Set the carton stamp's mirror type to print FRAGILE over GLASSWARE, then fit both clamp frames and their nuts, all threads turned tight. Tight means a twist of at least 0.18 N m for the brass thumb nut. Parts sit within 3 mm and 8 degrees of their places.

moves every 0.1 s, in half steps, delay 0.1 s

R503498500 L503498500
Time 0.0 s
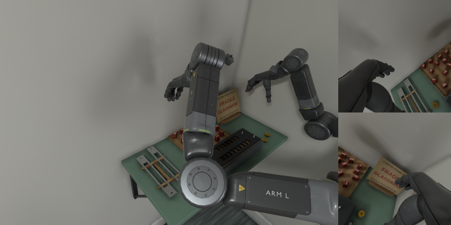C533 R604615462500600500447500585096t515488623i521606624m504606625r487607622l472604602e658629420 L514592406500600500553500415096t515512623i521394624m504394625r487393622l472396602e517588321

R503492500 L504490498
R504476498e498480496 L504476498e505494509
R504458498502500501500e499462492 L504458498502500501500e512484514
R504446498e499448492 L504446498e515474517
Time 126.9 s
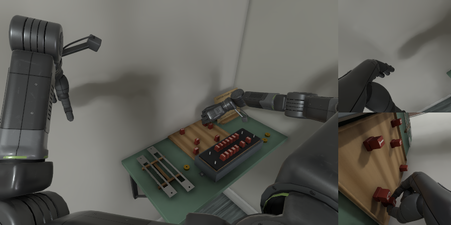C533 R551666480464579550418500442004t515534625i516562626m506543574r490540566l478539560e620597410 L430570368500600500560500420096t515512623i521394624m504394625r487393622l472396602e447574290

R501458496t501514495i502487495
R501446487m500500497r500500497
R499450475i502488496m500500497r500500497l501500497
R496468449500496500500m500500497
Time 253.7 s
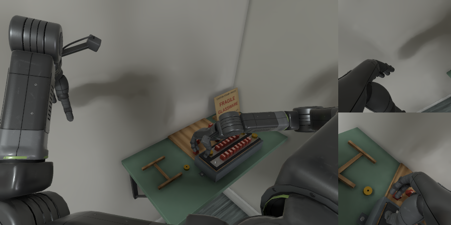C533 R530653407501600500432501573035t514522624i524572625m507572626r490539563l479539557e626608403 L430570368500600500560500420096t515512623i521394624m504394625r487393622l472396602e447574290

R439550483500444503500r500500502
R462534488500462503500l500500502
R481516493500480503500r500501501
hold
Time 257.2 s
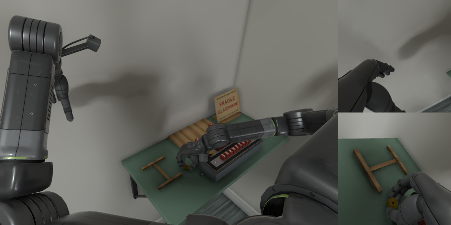C533 R519670404500600500410500543018t515529624i524562625m506563625r490540563l479540557e619610402 L430570368500600500560500420096t515512623i521394624m504394625r487393622l472396602e447574290

R514444497500504500500r500500497l500500498
R532426492500512500500t502515496i498493498r500500497l500500498e526474516
R559414485500522500500e544470515
R582418479500530500500r500501497l500501498
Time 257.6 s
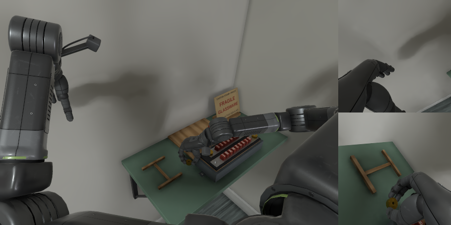C533 R522660404500600500411500546018t515529624i524561625m506563625r490540560l479540554e622607404 L430571368500600500560500420096t515512623i521394624m504394625r487393622l472396602e447574290

R594434477500538500500
R591458477500538500500
R575478480499534499500r499501499l500501499
R549494486499524499500
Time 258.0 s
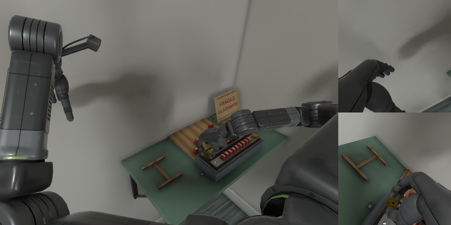C533 R540646399499600500426499567018t515529624i523562625m506563625r491541557l479541552e635603404 L430570368500600500560500420096t515512623i521394624m504394625r487393622l472396602e447574290

R527502492500514497500
R511504497501506499500r500502499l500500499
hold
R503500497
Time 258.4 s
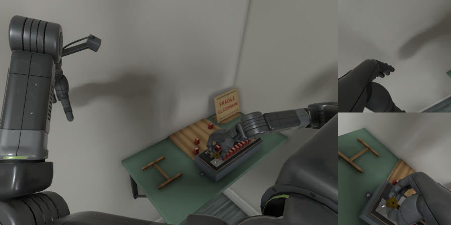C533 R546646398500600500434500575018t515529624i523562625m506563625r490542556l478542551e639603402 L430570368500600500560500420096t515512623i521394624m504394625r487393622l472396602e447574290

hold
hold
hold
R499512499
R499526499499502501500
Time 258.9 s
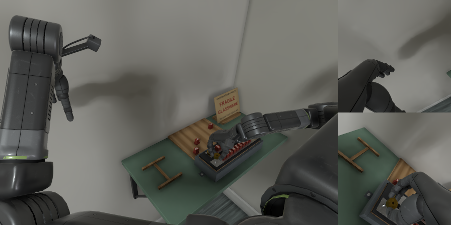C533 R547646398500600500434500575018t515529624i523562625m506563625r490543556l478541551e639603402 L430570368500600500560500420096t515512623i521394624m504394625r487393622l472396602e447574290

R500524497
R501514499
R501510499
R501512499
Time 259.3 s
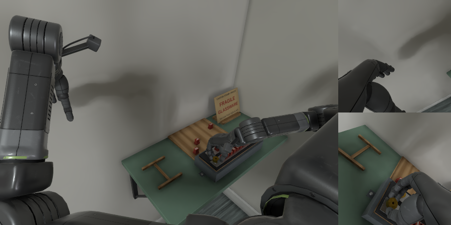C533 R546651397500600499435500576018t515529624i523562625m506563625r490543556l478541551e639605401 L430570368500600500560500420096t515512623i521394624m504394625r487393622l472396602e447574290

R501510499
R501506499
R501502499
R501500499
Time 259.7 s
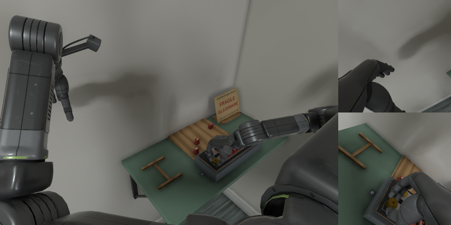C533 R546653397500600499435500576018t515529624i523562625m506563625r490543556l478541551e640606400 L430570368500600500560500420096t515512623i521394624m504394625r487393622l472396602e447574290

hold
hold
R513498510t501512497i500494498m500495498
R522498521501500499500t500504499i500498499m500498499
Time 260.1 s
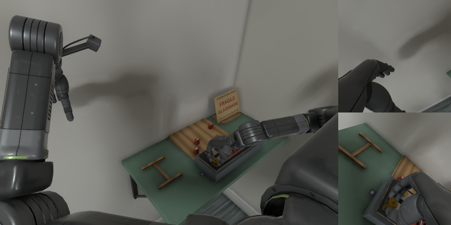C533 R546653397499600499435500576018t515529624i523562625m506563625r490543556l478541551e640606400 L430570368500600500560500420096t515512623i521394624m504394625r487393622l472396602e447574290

R518498531t499500500i499500500m500501500e516476510
R499498530t499498500i499500500m500504501e500486511
R467498496t500497500i500502500m500505501
R445498456i500503500r500499501l500499501
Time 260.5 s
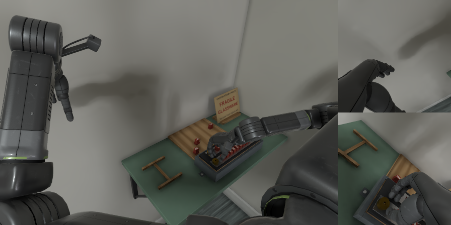C533 R548653403500600500435500576019t514528624i523563625m506561624r490543556l478541551e642603401 L430570368500600500560500420096t515512623i521394624m504394625r487393622l472396602e446574290

R468498436m500505501
R509496445t511506500
R552500492500500500500r500499502l501500502
R566500538t501502500m500499500
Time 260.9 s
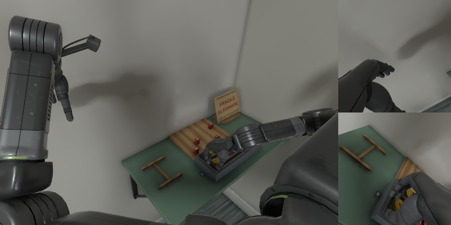C533 R544653393500600500435500576026t515526624i523565625m506570626r490542557l478541552e636609400 L430571368500600500560500420096t515512623i521394624m504394625r487393622l472396602e447574290

R541502559m499493499e545456510
R495502548t499500500r500500502l500500502
R451498505m500498500
R434498459m500501500r500500503l500498503
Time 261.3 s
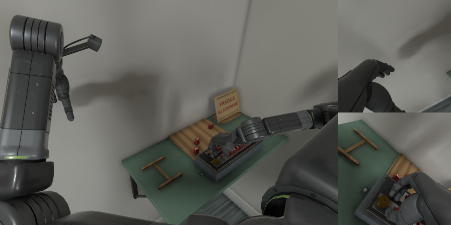C533 R548654402500600500435500576022t515527624i523566625m506562624r490541559l478541554e643602401 L431570368500600500560500420096t515512623i521394624m504394625r487393622l472396602e446574290

R465498438i501500500m501505501l501499502
R509496447t508508500l500500502
R555498495t503504500m500501500r500500502l501500502
R567498540t501501500i500501500r500499503l500500502
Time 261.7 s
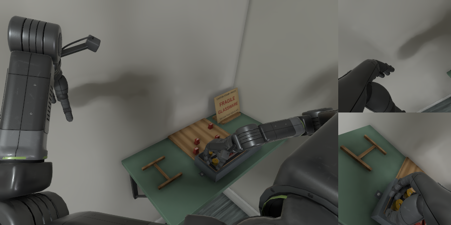C533 R544653393500600500434500576026t515527624i524566625m507569626r490541562l478540557e636609400 L429571368500600500560500420096t515512623i521394624m504394625r487393622l472396602e447574290

R539502560m499494499r500500502e544456509
R494504550i498495499m499494499r500499501
R451498505i499496499m500499500r500500501
R434498459i500499500
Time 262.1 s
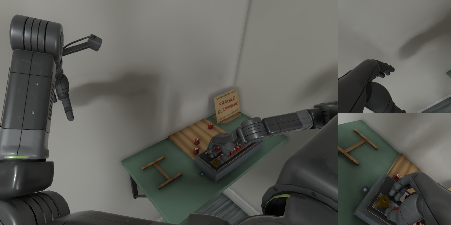C533 R548654403500600500435500576022t515527624i524567625m506562624r490541564l478539558e643602401 L431570368500600500560500420096t515512623i521394624m504394625r487393622l472396602e446574290

R465498438m501505502r500500501
R509496447t508507500
R554498493l501500501
R569498538t500501500e575450503
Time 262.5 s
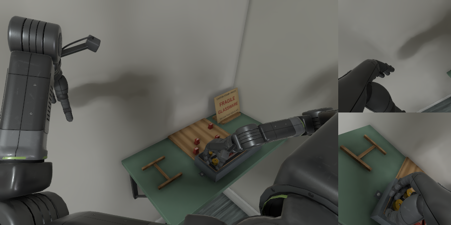C533 R544653393500600500434500576026t515527624i524566625m507569626r490540565l478539558e636608400 L429571368500600500560500420096t515512623i521394624m504394625r487393622l472396602e447574290

R538502559m499494498
R494502550m499493498
R449500504i499496499m499498499
R436498460i500499500m500502501
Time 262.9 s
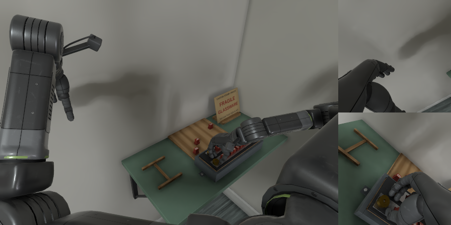C533 R548654402500600500435500576022t515527624i524567625m506562624r490540565l479539559e643602401 L431570368500600500560500420096t515512623i521394624m504394625r487393622l472396602e446574290

R466498440m500506502
R509496447t509507500
R554498493t503504500m500501500r500500501e551476499
R567498540t501501500e574450504
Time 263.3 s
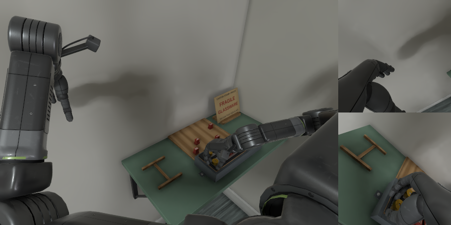C533 R544654393500600500434500575026t515527624i524566625m506570626r490540565l479539559e636608399 L429571368500600500560500420096t515512623i521394624m504394625r487393622l472396602e447574290

R538502559m499493498e544460509
R492502548i498495499m500493498
R449498504t499500500m500498500
R436498460m500503501
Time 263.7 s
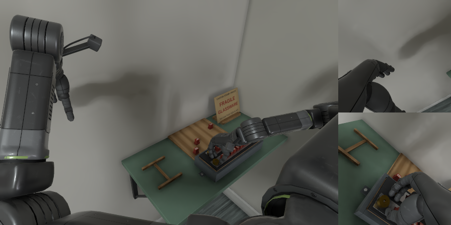C533 R548654402500600500435500576022t515527624i524567625m506561623r490540566l479539559e643602401 L431570368500600500560500420096t515512623i521394624m504394625r487393622l472396602e446574290

R466500440t502501500m500506502
R509496447t509507500
R554498493m500501500
R567498540t501501500m500499500e575450503
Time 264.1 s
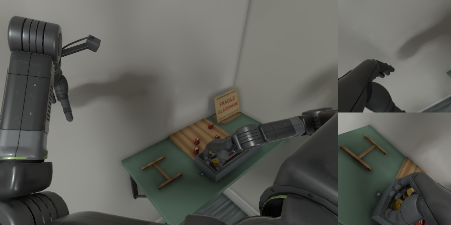C533 R544654393500600500434500575027t515527625i523567625m506570626r490540566l479539559e636608400 L429571368500600500560500420096t515512623i521394624m504394625r487393622l472396602e447574290

R538500559e544456509
R494502550t499500500m500493499e495486511
R449500504m500498500e448524508
R434498459m500503501e426542501
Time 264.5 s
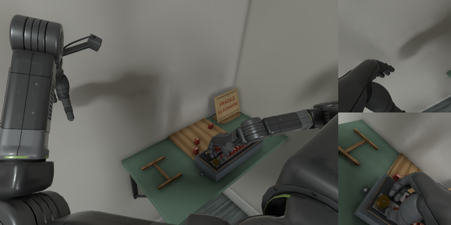C533 R548654402500600500435500576022t515527625i523567625m506561624r490540566l479539559e643602401 L431570368500600500560500420096t515512623i521394624m504394625r487393622l472396602e446574290

R465498438m501507502
R509496450t508507499
R555500495t503503499m500501500
R567500540t501501500m500499500
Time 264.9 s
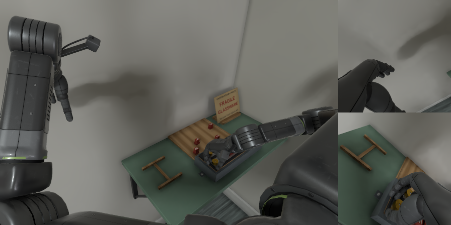C533 R544654393500600500434500576026t515527624i523567625m507570626r490540566l479539559e636608400 L429571368500600500560500420096t515512623i521394624m504394625r487393622l472396602e447574290

R538502559
R494502550m499494498
R448498502i500496499e445520511
R434498459i500499500m500503501
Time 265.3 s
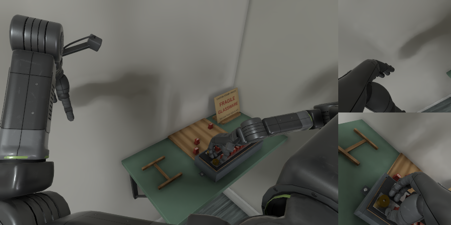C533 R548654402500600500435500576022t515527625i524567625m506561623r490540566l479539559e643602401 L431570368500600500560500420096t515512623i521394624m504394625r487393622l472396602e446574290

R465500438m501506502
R509496450t508507499
R554498493t502503499
R569498535
